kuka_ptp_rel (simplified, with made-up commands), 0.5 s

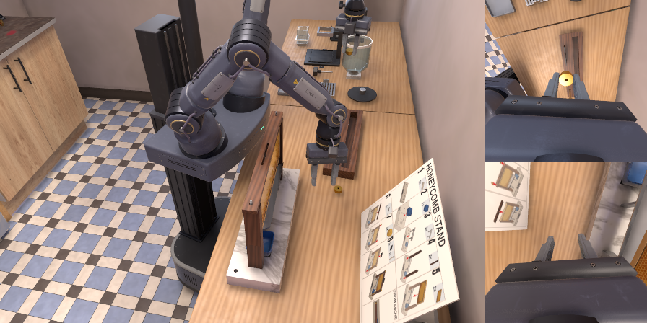R joints -19 46 -1 100 -42 50 -72, 472 -118 152, 6 -21 -98, -86 -51 6, 48. L joints -39 10 -63 99 -10 69 70, 382 376 336, 0 -1 -100, 100 -2 0, 27. Torso joints 577. Base. Camera 695 -939 981, -39 64 -66, 88 47 -6

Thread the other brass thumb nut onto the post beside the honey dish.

R: PTP_REL {A1 -0.18, A2 -0.09, A3 -0.02, A4 0.22, A5 -0.04, A6 -0.07, A7 0.24}
L: PTP_REL {A1 -0.21, A2 -0.32, A3 -0.09, A4 0.15, A5 -0.27, A6 0.01, A7 0.15}
L: GRIP(18.2)
SET_base({forward 0.3, left 0.0, turn_left -0.05})
